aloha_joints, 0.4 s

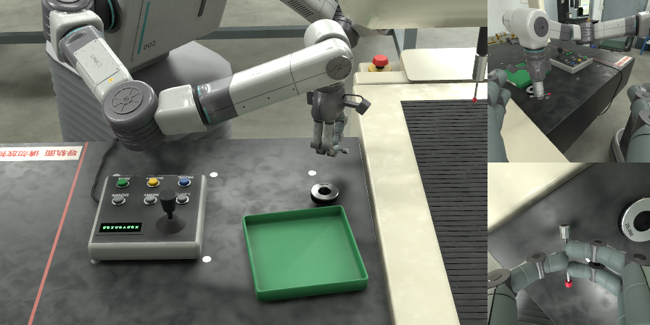R joints 100 19 -66 78 -110 102 -54, 669 -17 46, 7 3 -100, 30 -96 -1, 0, tips 0 -9 130, 12 5 131, -12 5 131. L joints 50 36 3 101 -61 92 -146, 563 211 246, -2 -99 -15, -100 3 -7, 126, tips 0 75 145, 12 -74 147, -12 -74 147. Torso joints 69. Camera 1500 -1018 965, -60 54 -59, 69 72 -4
[0.877, 0.626, 0.047, 1.769, -1.059, 1.605, -2.550, 1.00, 0.000, 0.075, 0.145, 0.012, -0.074, 0.147, -0.012, -0.074, 0.147, 1.741, 0.327, -1.154, 1.364, -1.913, 1.780, -0.934, 0.00, 0.000, -0.009, 0.130, 0.012, 0.005, 0.131, -0.012, 0.005, 0.131, 0.069]

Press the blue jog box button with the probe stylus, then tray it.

[0.876, 0.626, 0.047, 1.767, -1.059, 1.605, -2.551, 1.00, 0.000, 0.075, 0.145, 0.012, -0.074, 0.147, -0.012, -0.074, 0.147, 1.708, 0.661, -1.065, 1.815, -1.936, 1.679, -0.870, 0.00, 0.000, -0.001, 0.125, 0.012, -0.002, 0.127, -0.012, -0.002, 0.127, 0.069]
